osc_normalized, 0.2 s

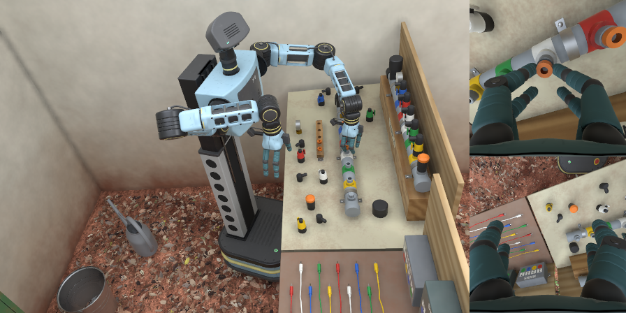R 351 -319 389, 0 0 -100, 0 100 0, 112, tips 19 -66 131, 19 66 131, -19 66 131, -19 -66 131. L 498 82 111, -1 -6 -100, 15 99 -6, 16, tips 19 12 131, 19 -20 132, -19 -22 131, -19 22 131. Base. Camera 828 -1234 1380, -43 61 -67, 89 41 -20

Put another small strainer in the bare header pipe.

[0.000, 0.000, 0.000, 0.000, 0.000, 0.000, -1.00, 0.000, 0.000, 0.000, 0.000, 0.000, 0.000, 0.000, 0.000, 0.000, 0.000, 0.000, 0.000, -0.001, -0.001, -0.003, 0.000, 0.000, 0.000, 0.98, 0.000, 0.000, 0.000, 0.000, 0.000, 0.000, 0.000, 0.000, 0.000, 0.000, 0.000, 0.000, 0.000, 0.000, 0.000]
